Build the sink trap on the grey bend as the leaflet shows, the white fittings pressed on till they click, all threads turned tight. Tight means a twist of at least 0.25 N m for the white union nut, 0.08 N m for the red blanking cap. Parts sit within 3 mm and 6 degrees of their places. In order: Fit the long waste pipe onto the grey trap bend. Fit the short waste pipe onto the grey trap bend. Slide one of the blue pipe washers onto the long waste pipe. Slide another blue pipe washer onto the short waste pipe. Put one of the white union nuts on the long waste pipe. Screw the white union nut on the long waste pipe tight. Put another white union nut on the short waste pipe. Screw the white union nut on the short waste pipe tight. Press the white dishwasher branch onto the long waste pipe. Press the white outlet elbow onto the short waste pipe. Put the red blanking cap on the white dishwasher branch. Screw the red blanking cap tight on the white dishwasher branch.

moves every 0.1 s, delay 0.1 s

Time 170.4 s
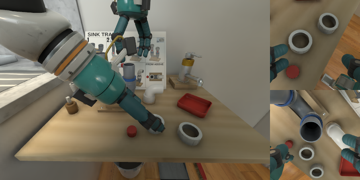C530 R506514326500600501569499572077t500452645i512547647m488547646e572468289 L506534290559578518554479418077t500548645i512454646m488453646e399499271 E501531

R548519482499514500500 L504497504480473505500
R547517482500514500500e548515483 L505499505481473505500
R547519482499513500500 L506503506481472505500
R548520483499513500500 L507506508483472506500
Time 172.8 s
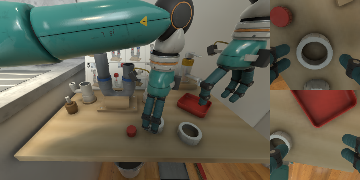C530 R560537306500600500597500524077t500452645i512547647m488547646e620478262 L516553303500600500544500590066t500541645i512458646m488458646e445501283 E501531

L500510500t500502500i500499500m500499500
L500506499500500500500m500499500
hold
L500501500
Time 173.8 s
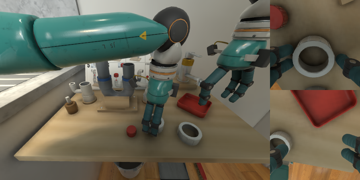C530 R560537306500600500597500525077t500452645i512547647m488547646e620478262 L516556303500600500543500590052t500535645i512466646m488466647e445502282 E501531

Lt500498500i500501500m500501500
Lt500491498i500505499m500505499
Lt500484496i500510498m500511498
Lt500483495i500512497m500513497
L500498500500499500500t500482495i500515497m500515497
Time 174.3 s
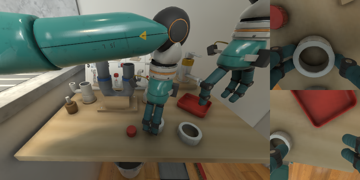C530 R560537306500600500597500525077t500452645i512547647m488547646e620478262 L516556303500600500543500590050t500533645i512466646m488466647e445502283 E501531

L500488500500496500500
L500476500500491500500m500515497
L500461500500482500500e500481508
L500450501500474500500e498464514
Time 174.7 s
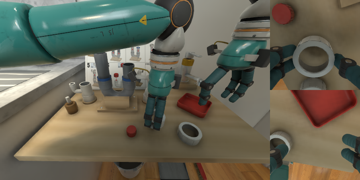C530 R560537306500600500597500525077t500452645i512547647m488547646e620478262 L517546303501600500529500596049t500533645i512466646m488467647e444498284 E501531

L498445503500470501500e496451516
L494446504500469501500e493447514
L486449509500468500500e486446511
L479454515500467500500e481453506
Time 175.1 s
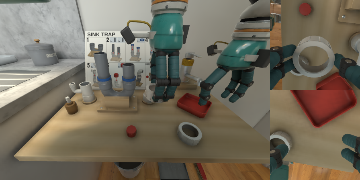C530 R560537306500600500597500525077t500452645i512547647m488547646e620478262 L513523305500600501483499598049t500533645i512466646m488467647e440475291 E501531

L471461521499467500500e477466501
L465467525499468500500e474469498
L462472528499469501500e473473497
L461474529500470501500
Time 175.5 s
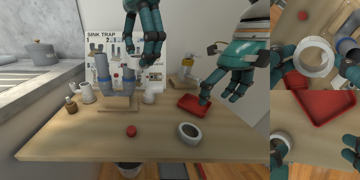C530 R560537306500600500597500525077t500452645i512547647m488547646e620478262 L499507316500600500438500578049t500533645i512466646m488467647e430461290 E501531

L460476529500471500500
L461476528500471500500e480481493
L465485525500473501500e484481493
L472494521500476501500e488488495
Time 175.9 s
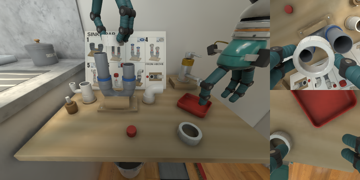C530 R560537306500600500597500524077t500452645i512547647m488547646e620478262 L482498328501600500411500545049t500533645i512466646m488467647e421453288 E501531

L484507512500482501500
L494513505501489500500
L499511501
L500504500500499500500
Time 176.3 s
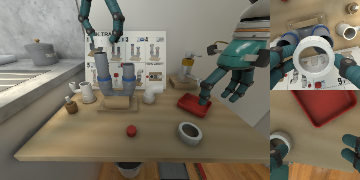C530 R560537306500600500597500525077t500452645i512547647m488547646e620478262 L478502331500600501404500527049t500533645i512466646m488467647e418454287 E501531

hold
hold
L492505499
L485510498
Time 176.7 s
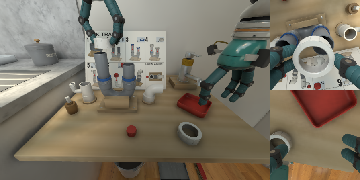C530 R560537306500600500597500525077t500452645i512547647m488547646e620478262 L477502331500600500404500527049t500533645i512466646m488467647e417455287 E501531

L488512499
L496514499499500501500
L499520500
L500526500500500500500
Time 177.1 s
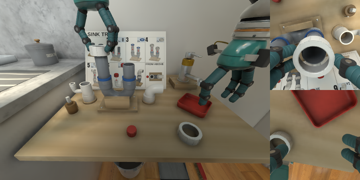C530 R560537306500600500597500524077t500452645i512547647m488547646e620478262 L473509331500600500404500527049t500533645i512466646m488467647e414458286 E501531

L500530500
L500529500
L500527500
L501525500
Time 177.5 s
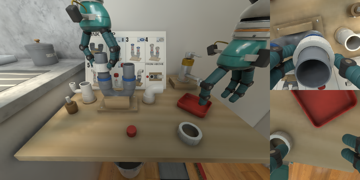C530 R560537306500600500597500524077t500452645i512547647m488547646e620478262 L473522331500600500404500527049t500533645i512466646m488467647e414464286 E501531

L500520500
L499513500
L500506500
hold
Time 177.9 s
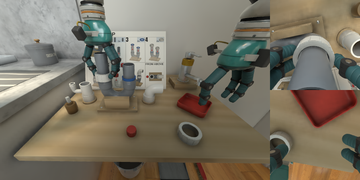C530 R560537306500600500597500525077t500452645i512547647m488547646e620478262 L473528331500600500404500527049t500533645i512467646m488467647e414468286 E501531

L500500500
hold
L500500500500502500500
L500501500500514500500
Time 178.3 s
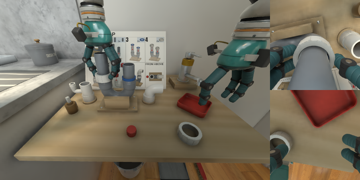C530 R560537306500600500597500524077t500452645i512547647m488547646e620478262 L473528331500600500404500528049t500533645i512467646m488467647e413468286 E501531

L500501500500527500500
L500502500500537500500
L500502500500542500500
L500502500500544500500
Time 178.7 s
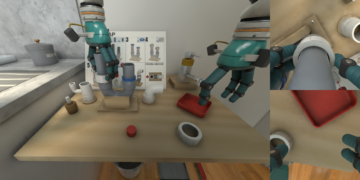C530 R560537306500600500597500525077t500452645i512547647m488547646e620478262 L473528331500600500430500572049t500533645i512467646m488467646e414468286 E501531

L500501500500545500500
L500501500500545500500
L499501499500545500500
L499501499500545500500
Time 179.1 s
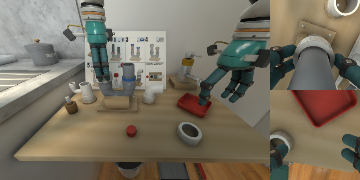C530 R560537306500600500597500524077t500452645i512547647m488547646e620478262 L474528331500600500491500600049t500533645i512467646m488467647e414468286 E501531

L499501500500545500500
L499501500500545499500
L499501500500545499500
L498502500500545500500
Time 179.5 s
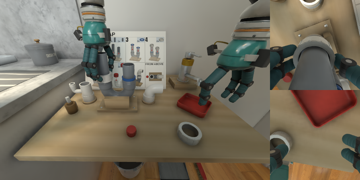C530 R560537306500600500597500525077t500452645i512547647m488547646e620478262 L474528331500600500556500583049t500533645i512467646m488467647e414468286 E501531

L498501500500545500500
L498501500500545500500
L498501501500545500500
L498502501500545499500
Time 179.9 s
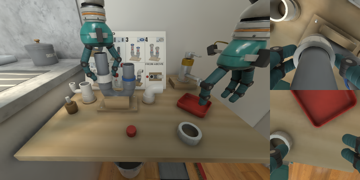C530 R560537306500600500597500525077t500452645i512547647m488547646e620478262 L474528331500600500596500529049t500533645i512467646m488467647e414468287 E501531

L498501501500544499500
L498501501500544500500
L498501501500545500500
L499501501500545499500
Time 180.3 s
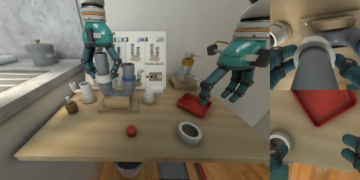C530 R560537306500600500597500524077t500452645i512547647m488547646e620478262 L474529331500600500593500462049t500534645i512468646m488468646e414468286 E501531

L499501501499545499500
L499501502499545499500
L499501502500545499500
L499501501500545499500
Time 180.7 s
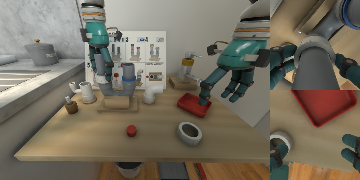C530 R560537306500600500597500525077t500452645i512547647m488547646e620478262 L474529331500600500548500412049t500534645i512468646m488468646e414468287 E501531

L499501501500545499500
L499501501499544499500
L499501501499544500500
L500501501500542500500
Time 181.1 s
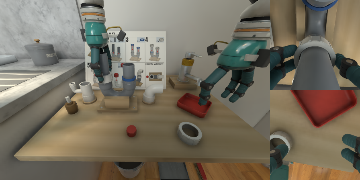C530 R560537306500600500597500525077t500452645i512547647m488547646e620478262 L473529331500600500483500401049t500534645i512468646m488468646e414468286 E501531

L500501501500537499500
L499501501499525499500
L500501501499511500500
hold
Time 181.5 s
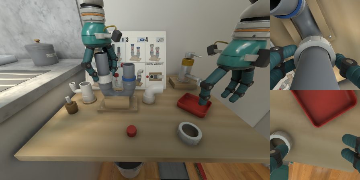C530 R560537306500600500597500525077t500452645i512547647m488547646e620478262 L474529331500600500447500415049t500534645i512468646m488468646e413468286 E501531

hold
L500500500500500500500
hold
hold
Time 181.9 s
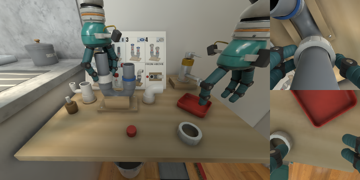C530 R560537306500600500597500525077t500452645i512547647m488547646e620478262 L474529331501600501447501415049t500534645i512468646m488468646e413468286 E501531

hold
Lt500485497i500510498m500510498
Lt500494499i500504499m500504499
Lt500501500i500499500m500499500
Lt500502500i500498500m500498500
Lt500503500i500497500m500497500
Lt500503500i500496500m500496500
Lt500504500i500495500m500495500
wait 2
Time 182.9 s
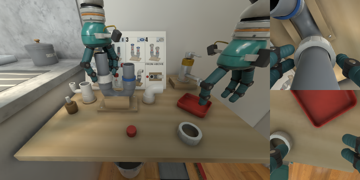C530 R560537306500600500597500525077t500452645i512547647m488547646e620478262 L474529331500600500447500415062t500540645i512461646m488462646e413468286 E501531

hold
L500500500500498500500
L500501500499487500500
L500501500499474500500
L500501500499460499500
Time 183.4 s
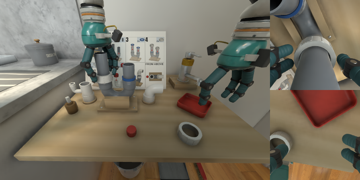C530 R560537306500600500597500524077t500452645i512547647m488547646e620478262 L474529331500600500459500409063t500541645i512461646m488461646e414468286 E501531

L500500500499451499500
L499500500499447499500
L500500500499446500500
L501500500499446501500
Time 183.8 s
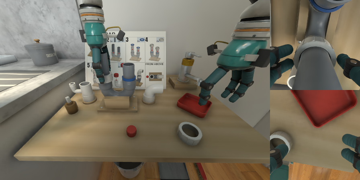C530 R560537306500600500597500525077t500452645i512547647m488547646e620478262 L473529331503600499531498405063t500541645i512461646m488461646e412469286 E501531

L501500501499446501500
L500500501499446501500
L500500500498446501500
L500500500498446501500
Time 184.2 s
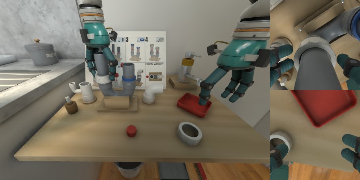C530 R560537306500600500597500525077t500452645i512547647m488547646e620478262 L474529331503600500591497458063t500541645i512461646m488461646e413469286 E501531

L500500501499446501500
L500500501499445502500
L500500500498445501500
L500500500499446501500
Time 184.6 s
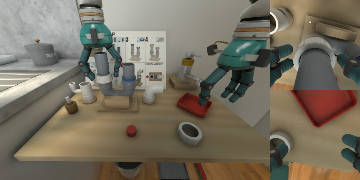C530 R560537306500600500597500525077t500452645i512547647m488547646e620478262 L474529331503600500592498538063t500541645i512461646m488461646e413469286 E501531

L499501500499446501500
L499500500498446501500
L499500500498446501500
L500500501499446501500
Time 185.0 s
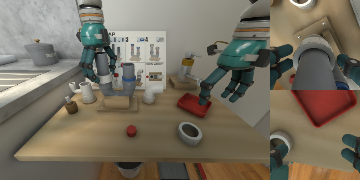C530 R560537306500600500597500525077t500452645i512547647m488547646e620478262 L473529331503600499535500594063t500541645i512461646m488461646e413469286 E501531

L500500500499446501500
L500500500498446501500
L500500500498446501500
L500500500499446502500
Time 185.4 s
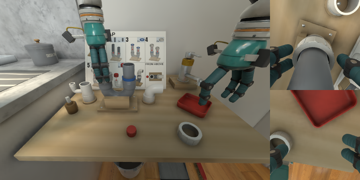C530 R560537306500600500597500525077t500452645i512547647m488547646e620478262 L473529331503600499456502590063t500541645i512461646m488461646e413470286 E501531

L500500499499447503500
L500500499500454503500
L500500500500463503500
L500500500500479502500
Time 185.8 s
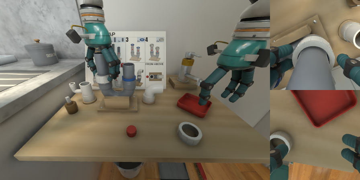C530 R560537306500600500597500525077t500452645i512547647m488547646e620478262 L473529331500600500407500537063t500541645i512461646m488461646e414470286 E501531

L500500500500493501500
L500500500500499500500
hold
Lt500497500i500503500m500503500
Lt500488500i500512500m500512500
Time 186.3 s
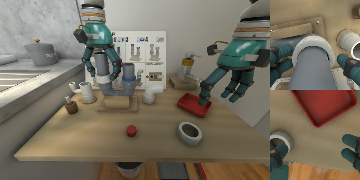C530 R560537306500600500597500525077t500452645i512547647m488547646e620478262 L473529331499600500403499525063t500541645i512461646m488461646e414470286 E501531

hold
Lt500499500i500500501m500500501
Lt500496499i500503500m500503500
Lt500489497i500508498m500508498
